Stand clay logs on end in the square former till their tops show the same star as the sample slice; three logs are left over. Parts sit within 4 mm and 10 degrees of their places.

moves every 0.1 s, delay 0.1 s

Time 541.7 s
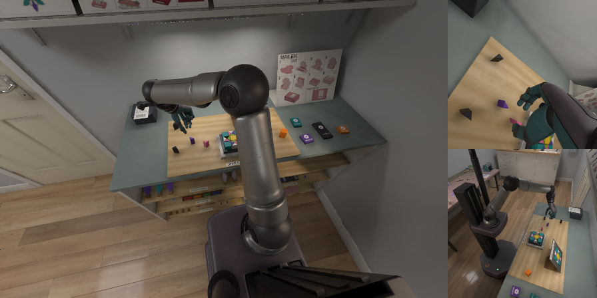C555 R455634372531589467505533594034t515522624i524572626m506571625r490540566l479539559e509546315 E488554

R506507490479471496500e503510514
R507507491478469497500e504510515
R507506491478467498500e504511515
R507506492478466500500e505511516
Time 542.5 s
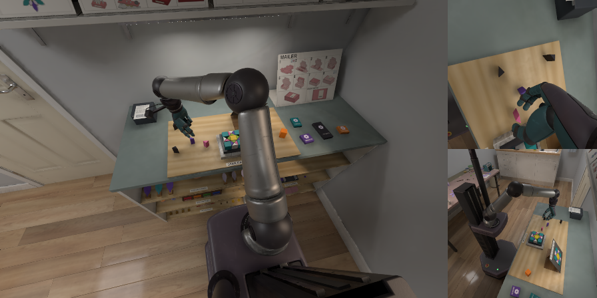C555 R460637366562570464448571548034t515522624i524572626m506571625r490540566l479539559e512553325 E488554

R506503499479461511500e508514517
R505503500480461513500e508514516
R505503502482461515500e508514515
R503503503484461517500e509514515
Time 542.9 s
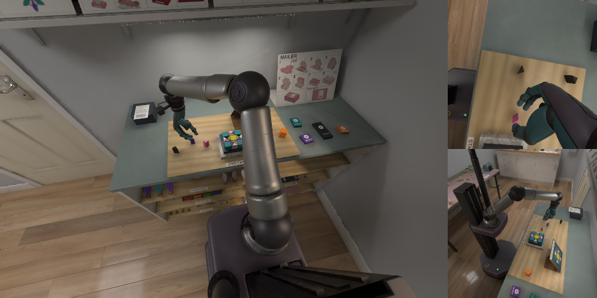C555 R461639367566571477427568502034t515522624i524572626m506571625r490540566l479539559e515557330 E488554

R503503504485462519500e509514514
R502502504486464520500e509514514
R501502505488466521500e509514513
R499502505490467522500e510513512
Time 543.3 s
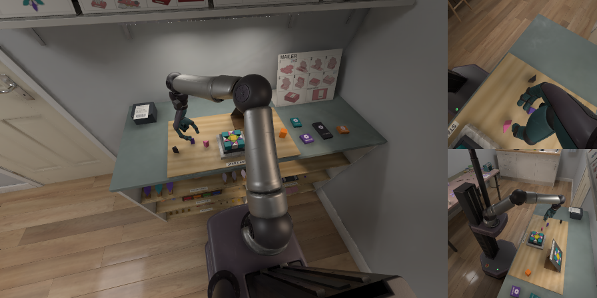C555 R461640369556582490422548460034t515522624i524572626m506571625r490540566l479539559e518561334 E488554

R499502505491469522500e509513512
R498501506492471522500e508513511
R498501506494474521500e508512510
R498500505495476521500e507511509
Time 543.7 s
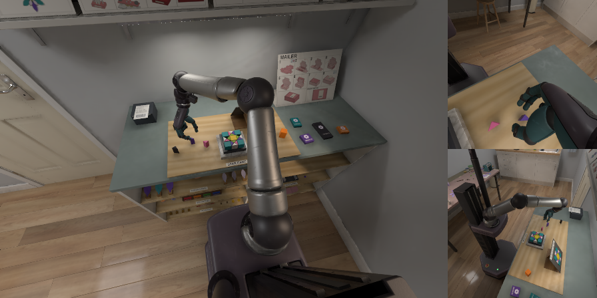C555 R459641371536593498432524431034t515522624i524572626m506571625r490540566l479539559e521565337 E488554

R498500505496478520500e507510507
R498500505497481519500e507510507
R498499504498483517500e506509506
R498499503499486515500e505508506
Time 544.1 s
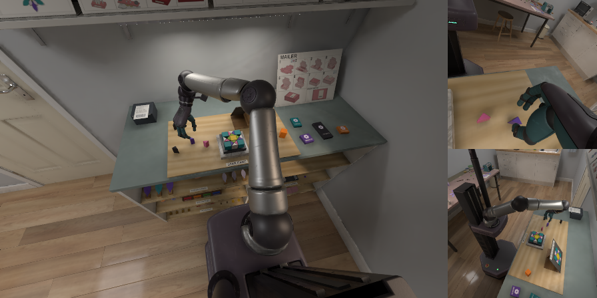C555 R457641373515599500447508416034t515522624i524572626m506571625r490540566l479539559e523568339 E488554

R498499503499488512500
R499498502500491510500
R499498501500493508500
hold
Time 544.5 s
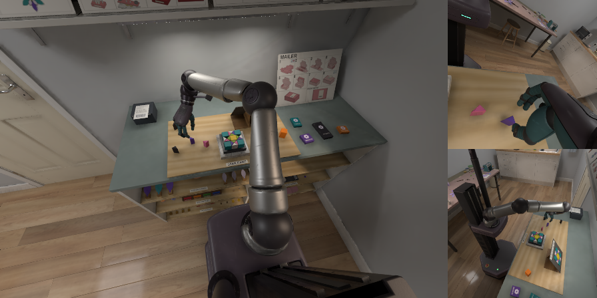C555 R456641374502600500456501410034t515522624i524572626m506571625r490540566l479539559e525570341 E488554

hold
R501500500500499501500
hold
hold
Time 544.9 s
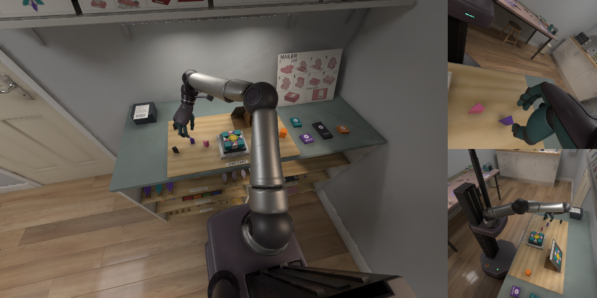C555 R456641374500600500458500409034t515522624i524572626m506571625r490540566l479539559e525570341 E488554

R501499499
hold
R501501499t500504501i500495500m501496501
R501505499
R501512499t500504500m500496500
R501521499t501505499i500497499m500497499r500500499
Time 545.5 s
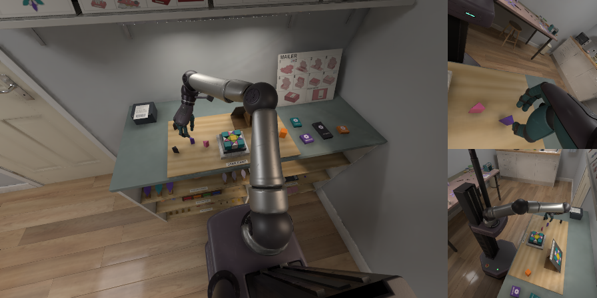C555 R456643374500600500458500409026t515526625i524567626m507567626r490540566l479539559e525571341 E488554

R501522499t500502500i500499500m500499500r501500500
R501516499r500500501
Rt500499500r500500501
hold
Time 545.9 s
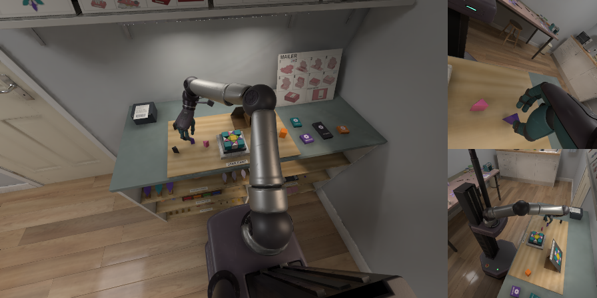C555 R456649374500600500458500409024t515528625i524566626m507566626r490540566l479539559e525573343 E488554

hold
R501499499
R501500499t500505500i500495500m500494500
R501506499500499500500i500494500
R501512500i500494500m500494500
R501512500t500504500i500494500m500494500
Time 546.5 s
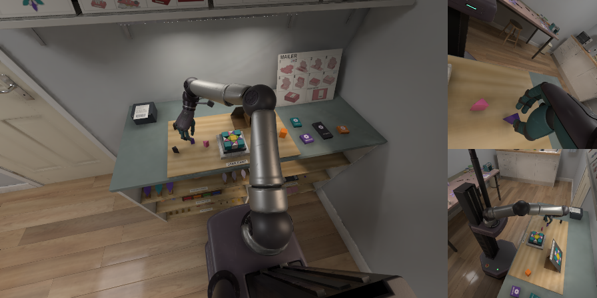C555 R456650374500600500459500409015t515532624i524561626m507561626r490540567l479539559e525574343 E488554

Rt500504500i500494500m500494500
Rt500504500i500494499m500494499
Rt500499500i500494499m500499499
Rt500506498i499497499m499497498r500500499
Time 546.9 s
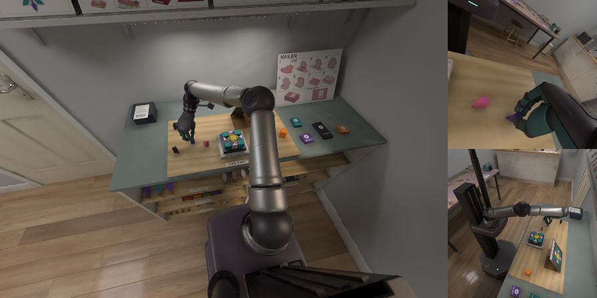C555 R456652375500600500459500409006t515534625i524554626m507555626r490540567l479539559e525575344 E488554

Rt501514495i498496498m499494497r500500497l500500498
R501500499l501500497
R501499499i499495498r500500497
R501492499t501511497r500500497l501501497
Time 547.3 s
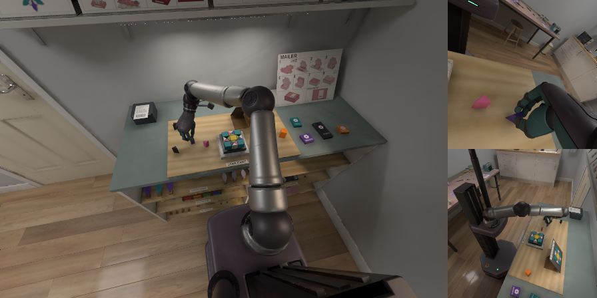C555 R456653374500600500459500409004t515536624i524554625m506555625r490540564l479539557e525575344 E488554

R502483499500499500500r500500497
R506468498502495500500r500500497l500500498
R513456497504490499500r500500497l500500498
R526453495507485498500
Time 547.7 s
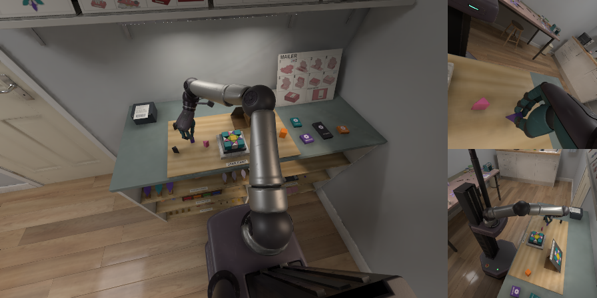C555 R457646374500600501462501408004t515536624i524554625m506555625r490540560l479540554e525571341 E488554

R539457493509481497500r500501498l500501498
R551469491510478497500i498494498m500493497
R558480490511476498500t501513496r500501498
R563490490511476498500t502515495i498493497m500492496r499501499l500501499
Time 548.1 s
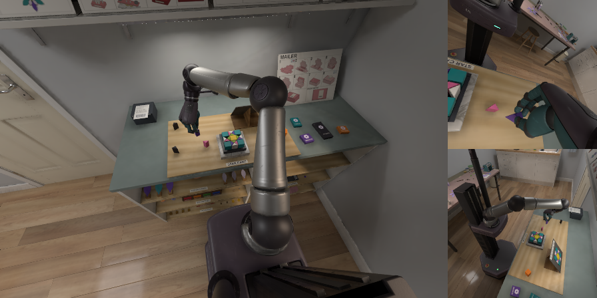C555 R469633373501599512483512402004t515536624i524554625m506555625r491541558l479541552e533559333 E488554

R565495490511476499500t502516494i498492497r499501499
R565499489510478499500m499491496r500501499
R563501490509481500500r500502499
R551503491506486500500
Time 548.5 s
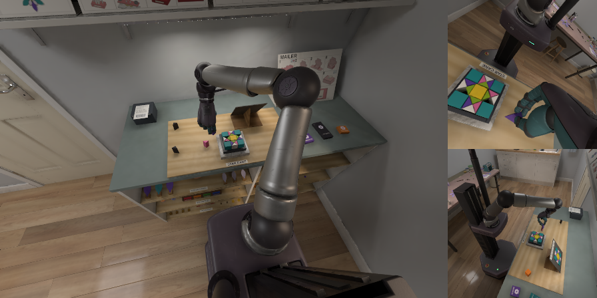C555 R490632370497597524509524403003t515536624i524554625m506555626r490542556l478542551e544549322 E488554

R537505494504491500500t501512496i498493497m500492496
R520504496502495500500t500511497i499494498m500493497
R509503498t500510497m499494497
Ri499495498m499494497
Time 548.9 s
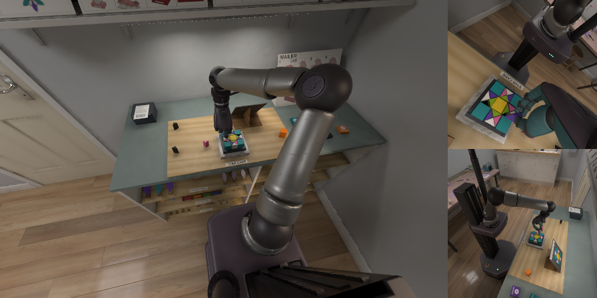C555 R501633369494596528519529406004t515536624i524554625m507555626r490543556l478542551e549546317 E488554

Rt501511496
R501499499
hold
R501500499501501500500
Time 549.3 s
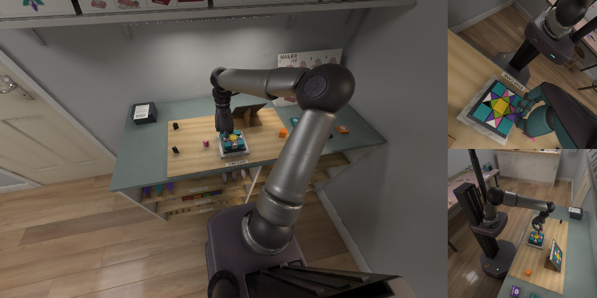C555 R502634369494596528519529406004t515536624i524554625m506555626r490543556l478542551e549546316 E488554

R501504498502503500500
R501506498503504500500
R501507498
R501506498
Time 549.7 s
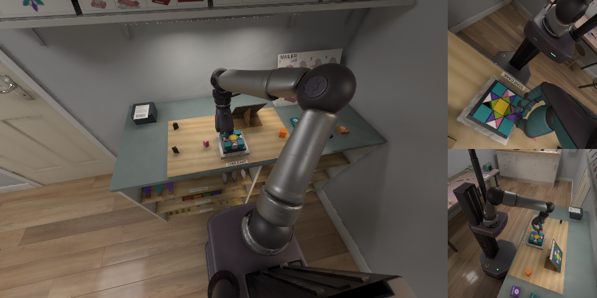C555 R502635369495595531516531406004t515536624i524554625m506555626r490543556l478542551e549546316 E488554

R501504496
R501502497497500500500
R500502501490500499500
R500503505487500498500
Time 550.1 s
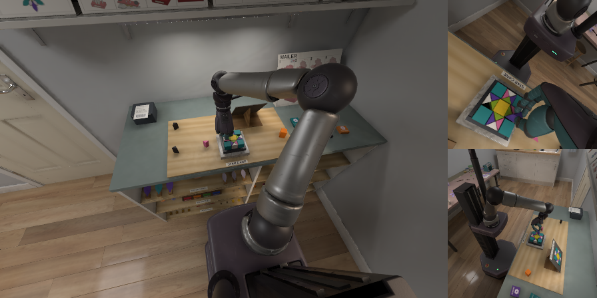C555 R502636368495595529516530406004t515536624i524554625m506555626r490543556l478542551e549547317 E488554

R500503505489500498500
hold
hold
hold
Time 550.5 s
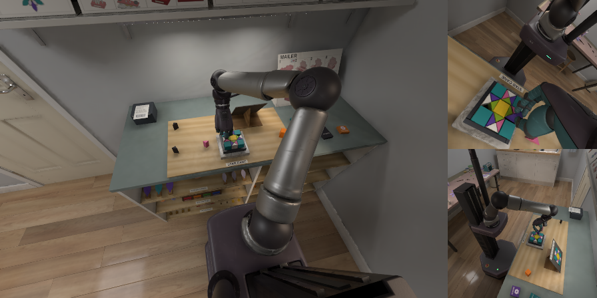C555 R502637369497598519516519403004t515536624i524554625m506555626r490543556l478542551e548551323 E488554

hold
R499505504494500499500
R499511507488500498500
R498516509486500498500
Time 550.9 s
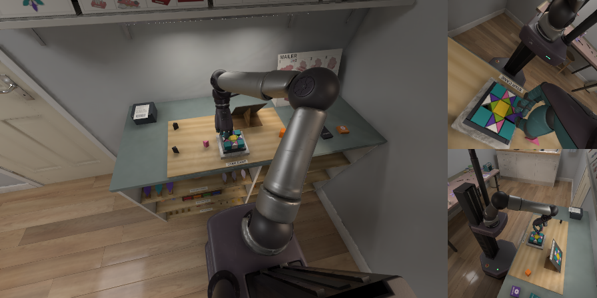C555 R502638370498599515516515403004t515536624i524554625m506555626r490543556l478542551e547554327 E488554

R499516507488500498500
R500512504492500498500
R500507501
hold
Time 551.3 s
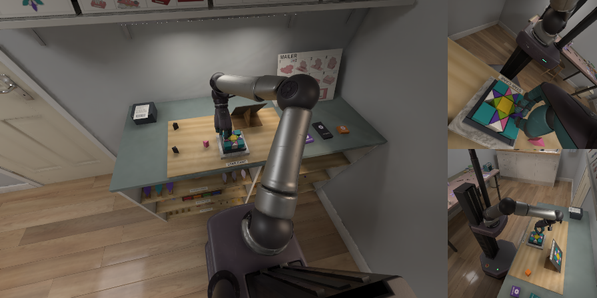C555 R502643371500600502517502401004t515536624i524554625m506555626r490543556l478542551e545561333 E488554

hold
hold
Rt500508498i499496499m500496498
Rt500503499i500499499m500498499
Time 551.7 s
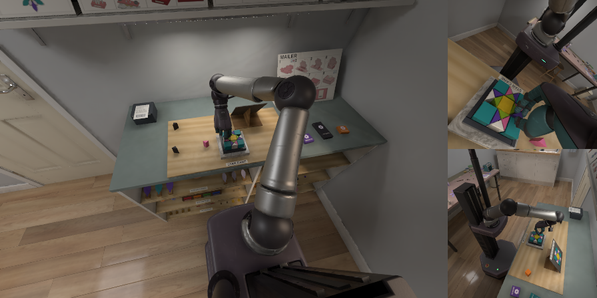C555 R501644371501600501517501401004t515536624i524554625m506555626r490543556l478542551e544561334 E488554

Rt500499500i500501500m500501500
Rt500497500i500503500m500503500
Rt500495500i500505500m500505500
Rt500491500i500512500m500512500r500498503l501498502
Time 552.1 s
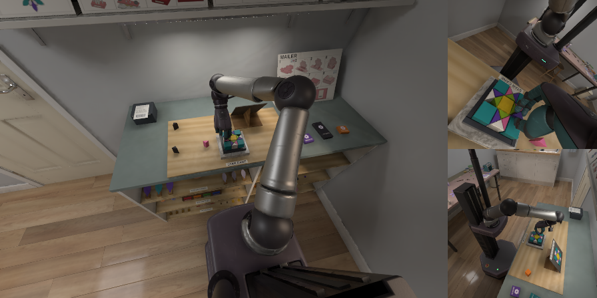C555 R501644371501600501517501401011t515532624i524557625m506558626r490543556l478542551e544561334 E488554

Rt500495500i500510500m500509500r500498506l500498505
Ri500506500m500505500r500498506l501498505
Rr500500502l500499502
Rr500500502l500500502
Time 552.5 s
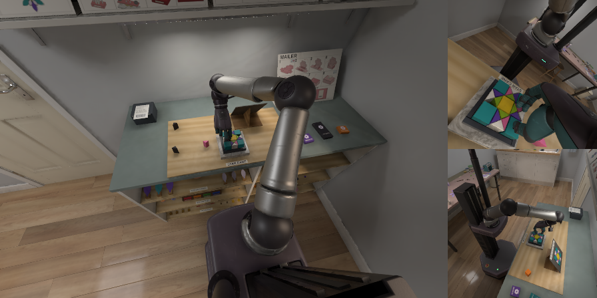C555 R501644371501600501517501401025t515527624i524567625m506567626r490541562l478539556e544561334 E488554

R501498499r500500502l500500502
R501491499
R501483499r500500502l500500502
R501477499r500500502
R500476499
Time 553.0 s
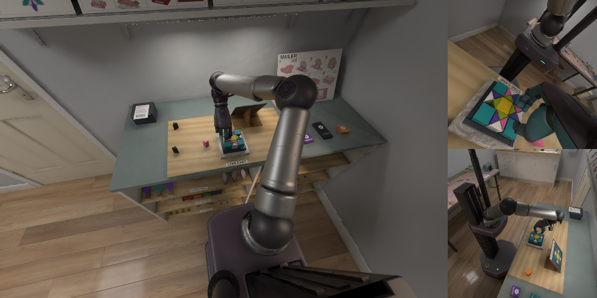C555 R502639371500600501517501401025t515527624i524567625m506567626r490541565l478539559e544560332 E488554

R500482499l501500501
hold
hold
hold
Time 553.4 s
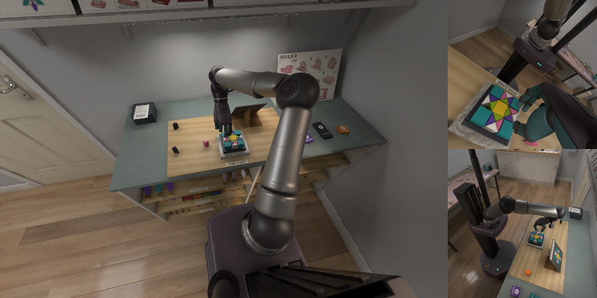C555 R501635371500600501517501401025t515527624i524567625m506567626r490541566l479539560e544558331 E488554

hold
Rt504502501i500504501
Rt528515497i501524501m500512503r500499507l500500501
Rt547533485i502548492m500544502r498507532l499500514
Rt544549468i502558480m499563492r494547553l493521539
Rt518556458i501549473m498566474r490591531l481563536
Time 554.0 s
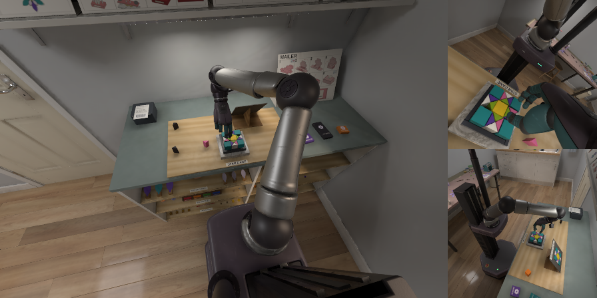C555 R501635371500600501517501401037t555549616i526604623m506598630r490542590l479538570e544558331 E488554

Rt495545464i500526481r491587500l482576511
Rt487525481i500511490r500551481l487554488
Rt491507496i499499501m500503497r503514491l497517491
Rt497493506i493477518m499483512r503495504l498503497
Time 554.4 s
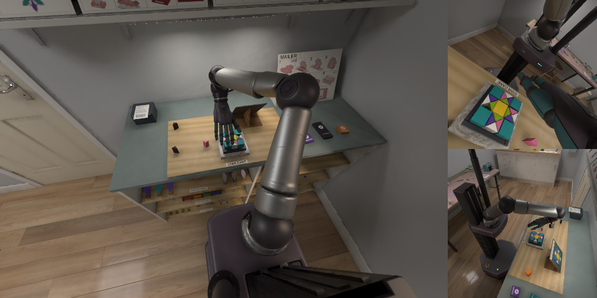C555 R501635371501600501517501401030t560602575i527642599m505651604r481638605l459615592e544558331 E488554

Rt494479512i490445529m499430519r503458516l502484509
Rt484465511i493421520m501401486r505415497l511443507
Rt472457501i498435506m502422458r506418460l518427478
Rt473465494i500466498m503467458r505453451l514448459
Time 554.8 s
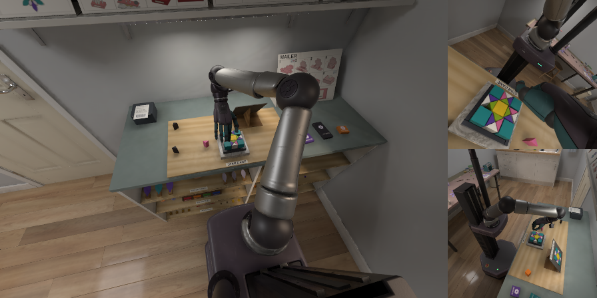C555 R501635371500600501517501401000t546575588i516572629m504559609r486566613l466572603e544558331 E488554

Rt482478495i500489498r502488470l509483467
Rt493491496m500498493
Rt498498498i500498500m500500495r500500494l501500495
R504498500t498498499i500497499l500501496
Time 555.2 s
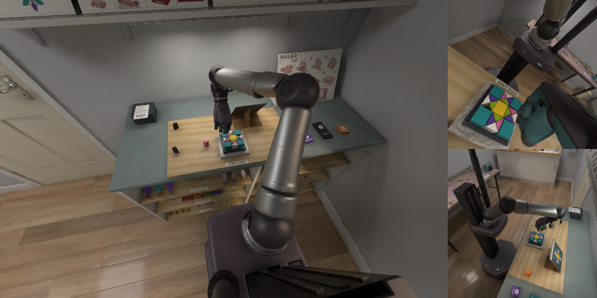C555 R501635371500600501517501401000t524546582i516552626m506543577r490539571l477538563e544558331 E488554

R510495500t497498499i501496499
R520499500499501501500l500500499
R531510499
R532521499499500501500
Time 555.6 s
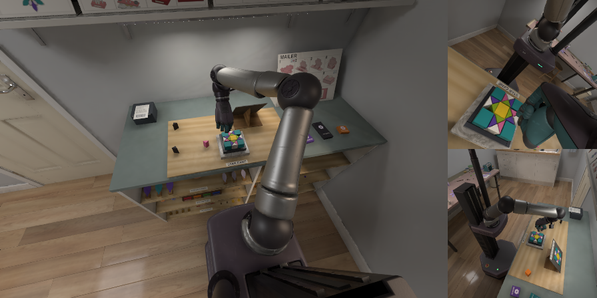C555 R505635372500600501516501401000t521544580i517548625m506544574r490540566l478539560e547558330 E488554

R523526499499500500500
R511523499
R503517499
R501511498
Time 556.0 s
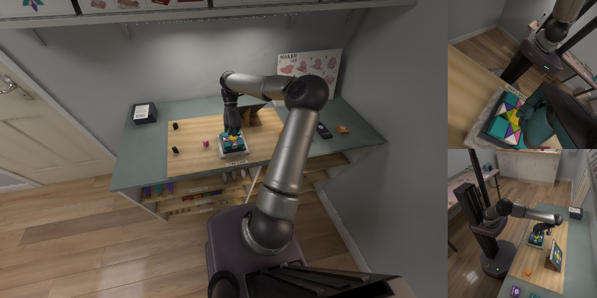C555 R512643372500600500516500401000t521544580i518548625m506544574r490540566l478539560e550560331 E488554

R501506497
R500503496
R499502497
R498502498
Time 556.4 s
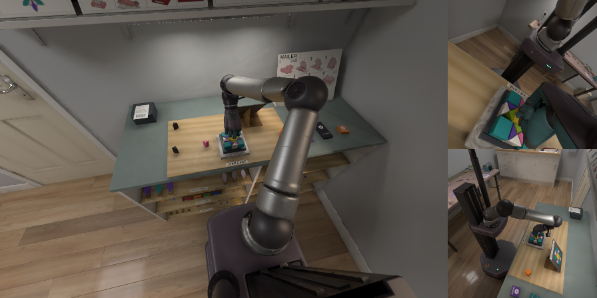C555 R512645371500600500516500401000t521544580i518546624m506544574r490540566l478539560e550560331 E488554

R497501498i499503501
R496501498
R496501498i499504501
R496501498
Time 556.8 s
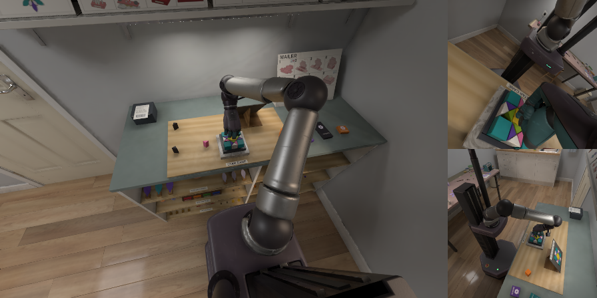C555 R511645371500600500516500401000t521544580i518546624m506544574r490540566l478539560e550560331 E488554

Ri499504501
R499500499
R499499500
R500494501i499505502
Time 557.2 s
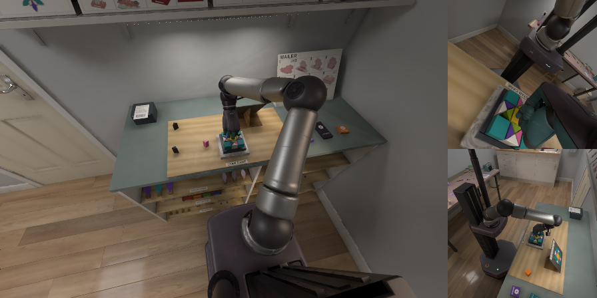C555 R511645371500600500516500401000t521544580i518546624m506544574r490540566l478539560e549560332 E488554

R500486501i499505502
R496478500i499503501
R488474498i500499500
R479476498i500498499
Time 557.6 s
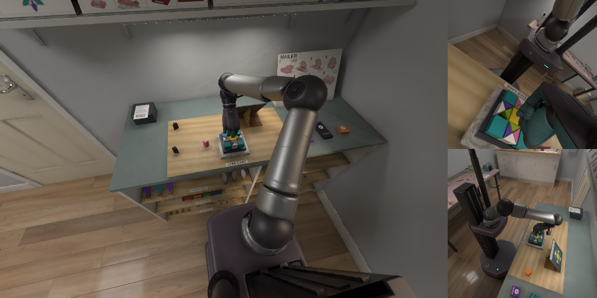C555 R510640371500600500516500401000t521544580i517550625m506544574r490540566l478539560e548558330 E488554

R475481497
R478488498
R487493498i500499500
Ri500498500
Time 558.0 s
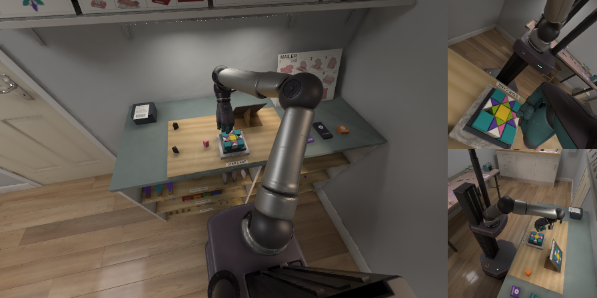C555 R503634371500600500516500401000t521544580i517548624m506544574r490540566l478539560e545558331 E488554

Ri500499500
R500499499i500501500
hold
hold
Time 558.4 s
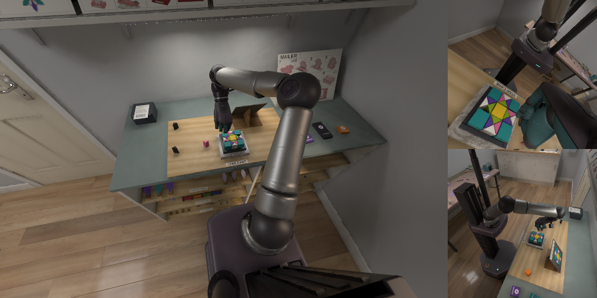C555 R502634370500600500516500401000t521544580i518546624m506544574r490540566l478539560e544558331 E488554

Ri500502501
R504498500i500502501
R511495500
R521500501
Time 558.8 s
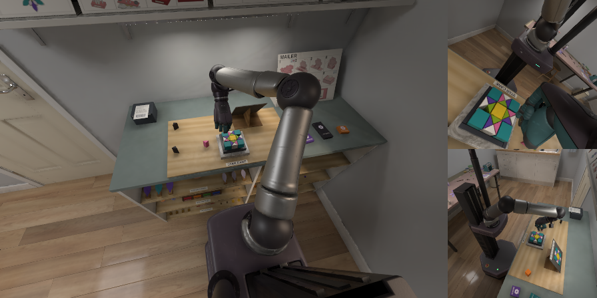C555 R502634370500600500516500401000t521544580i518547624m506544574r490540566l478539560e545557330 E488554

R531513501
R531524501
R523529501
R511525500500499500500
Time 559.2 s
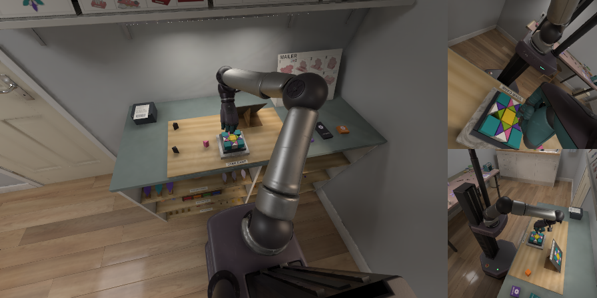C555 R511638371500600500516500401000t521544580i518547624m506544574r490540566l478539560e549558330 E488554

R504518499
R501512498
R501507497
R500504497
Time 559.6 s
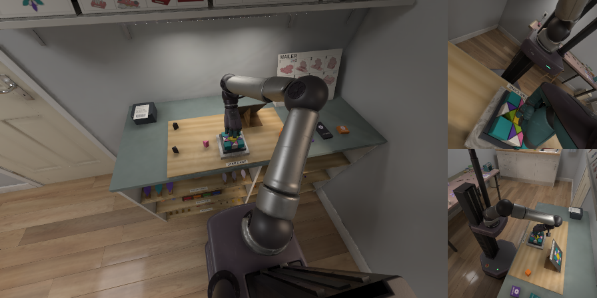C555 R512644371500600500517500401000t521544580i518547624m506544574r490540566l478539560e550560331 E488554

R499502497i499501500
R498502498
R497501499
R496501499i499503501
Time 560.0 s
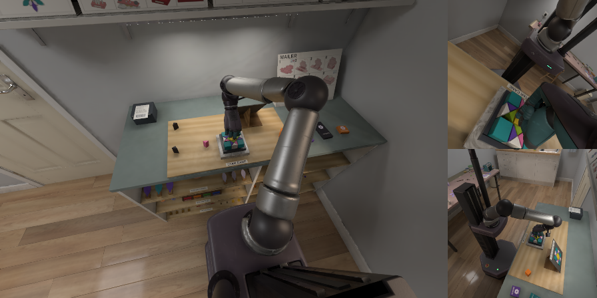C555 R512645371500600500517500401000t521544580i518545623m506544574r490540566l478539560e550560331 E488554

R495501499
hold
Ri499504501
R498500499
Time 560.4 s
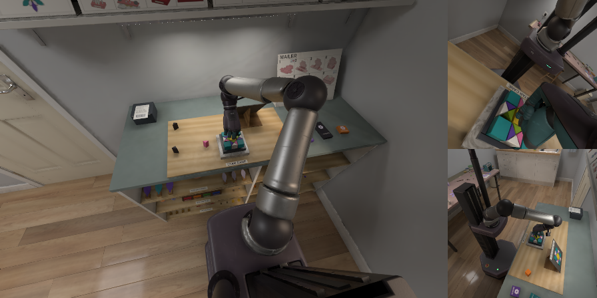C555 R511645371500600500517500401000t521544580i518545624m506544574r490540566l478539560e549560332 E488554

R499499500
R499494501
R500486501i499505502
R495478500i499503501
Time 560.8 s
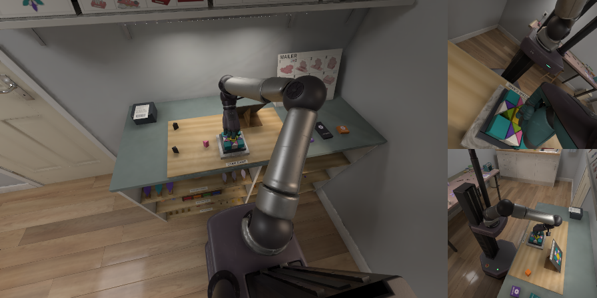C555 R511644371500600500517500401000t521544580i518546624m506544574r490540566l478539560e549560331 E488554

R485474498
R476476497
R470481496i500501500
R474487497
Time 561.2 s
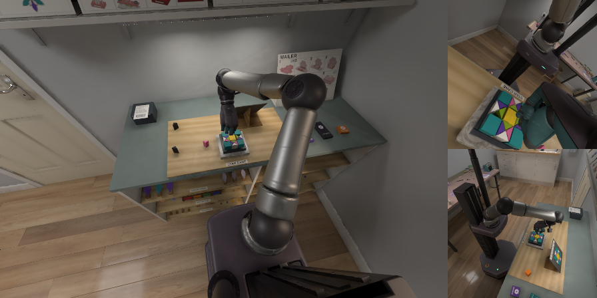C555 R506636371500600500517500401000t521544580i517547624m506544574r490540566l478539560e546558330 E488554

R484493498
Ri500502501
Ri500502501
hold
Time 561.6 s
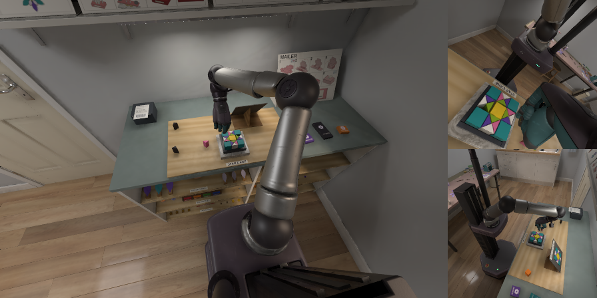C555 R500634370500600500517500401000t521544580i518546624m506544574r490540566l478539560e544558331 E488554

hold
Rt500501502i499504501m500500501
Rt499498518i499518504m499501511
Rt497481538i501537504m498514534
Rt496458540i502545501m499537546l501500500
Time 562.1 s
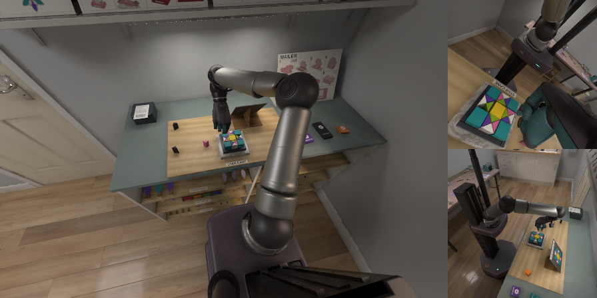C555 R500634370500600500517500401000t519541601i517565628m505545591r490540566l478539560e544558331 E488554

Rt496449522i505536497m501557535
Rt498465505i506524496m502545515
Rt499483498i504513496m502526501
Rt499494498
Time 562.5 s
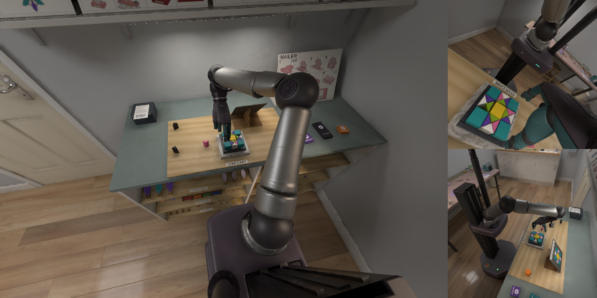C555 R500634370500600500517500401096t515491624i523601626m506603626r490540566l478539560e544558331 E488554

hold
hold
Rt500499500
hold
